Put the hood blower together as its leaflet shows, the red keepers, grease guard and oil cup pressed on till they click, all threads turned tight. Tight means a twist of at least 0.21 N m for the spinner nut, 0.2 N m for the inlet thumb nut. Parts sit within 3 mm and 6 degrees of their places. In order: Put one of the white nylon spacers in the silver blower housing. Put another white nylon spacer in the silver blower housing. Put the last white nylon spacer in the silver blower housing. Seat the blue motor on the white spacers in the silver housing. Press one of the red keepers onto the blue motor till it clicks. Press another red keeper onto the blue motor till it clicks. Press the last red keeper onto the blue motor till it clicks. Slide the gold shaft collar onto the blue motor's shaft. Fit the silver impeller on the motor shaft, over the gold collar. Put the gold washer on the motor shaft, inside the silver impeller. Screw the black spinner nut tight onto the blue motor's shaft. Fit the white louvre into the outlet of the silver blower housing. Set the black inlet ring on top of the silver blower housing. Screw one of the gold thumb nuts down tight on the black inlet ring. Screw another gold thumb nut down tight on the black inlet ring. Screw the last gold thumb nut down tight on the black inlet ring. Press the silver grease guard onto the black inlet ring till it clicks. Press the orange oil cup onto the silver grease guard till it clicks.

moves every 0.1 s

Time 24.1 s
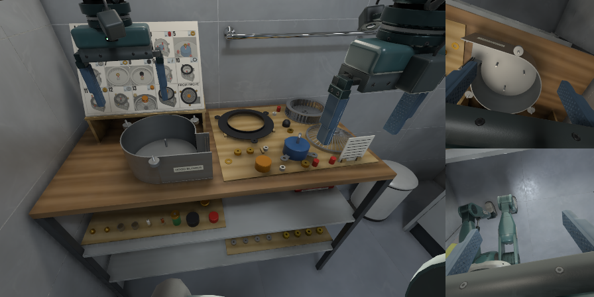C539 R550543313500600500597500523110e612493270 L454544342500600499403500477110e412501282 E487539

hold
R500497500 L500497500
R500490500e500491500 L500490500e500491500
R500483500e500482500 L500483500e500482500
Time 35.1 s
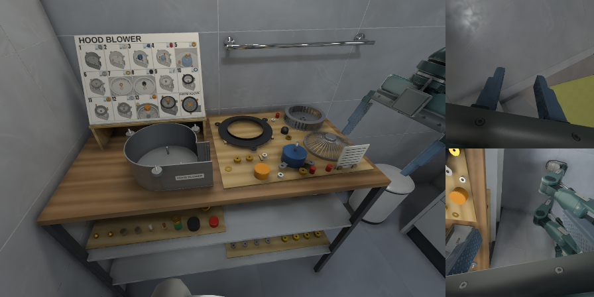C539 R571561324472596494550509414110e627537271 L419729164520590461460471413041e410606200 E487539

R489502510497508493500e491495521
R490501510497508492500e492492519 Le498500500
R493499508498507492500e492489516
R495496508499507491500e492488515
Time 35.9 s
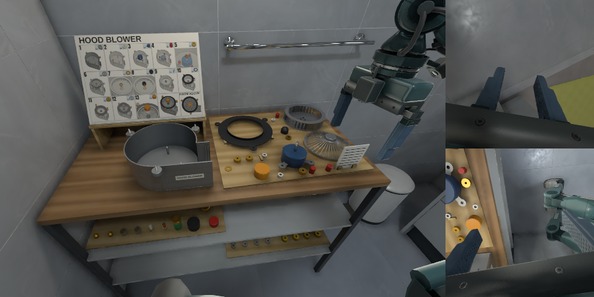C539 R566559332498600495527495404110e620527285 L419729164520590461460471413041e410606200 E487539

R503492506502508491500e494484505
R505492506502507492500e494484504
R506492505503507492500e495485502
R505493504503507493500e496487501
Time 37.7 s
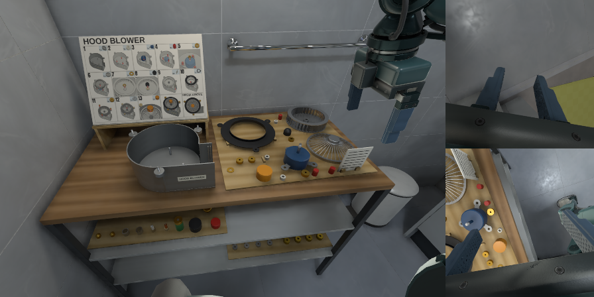C539 R571552336520598501504500400110e615514287 L419729164520590461460471413041e410606201 E487539

B535490550
B542489561
B546488567
B547488568
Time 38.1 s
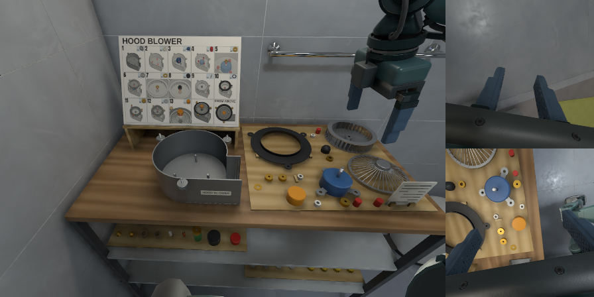C539 R571552336520598501504500400110e613514292 L419729164520590461460471413041e411606200 E487539

B545488565
B540490559
B533491549
B524494534
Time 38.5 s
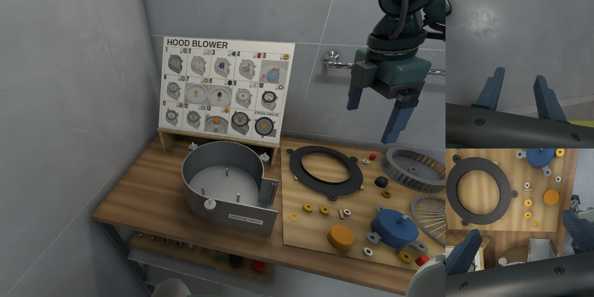C540 R571552336520598500504500400110e615514286 L419729163520590461460471413041e410606199 E487539

B513496518
hold
hold
hold
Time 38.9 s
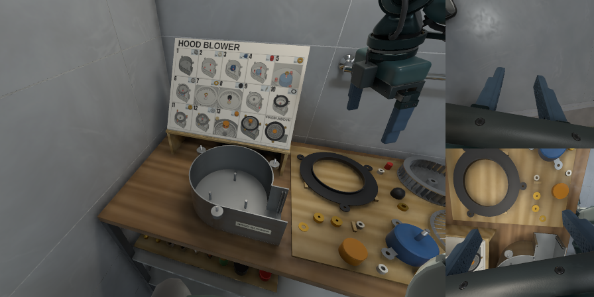C539 R571552336520598501504500400110e615514286 L419729164520590461460471413041e410606200 E487539

hold
hold
hold
E498500
E481500
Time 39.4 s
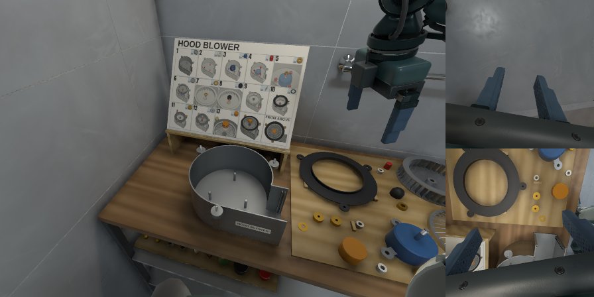C539 R571552336520598501504500400110e615514287 L419729163520590461460471413041e410606200 E487539

E452501
E423501
E409502
E416501
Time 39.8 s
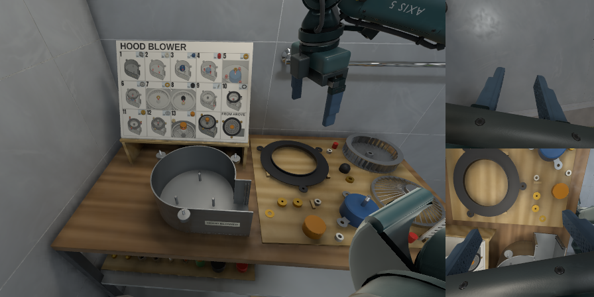C540 R547552349519598505525500403110e600514310 L435729148528590466480471406041e418606182 E475540

E443501
hold
hold
hold
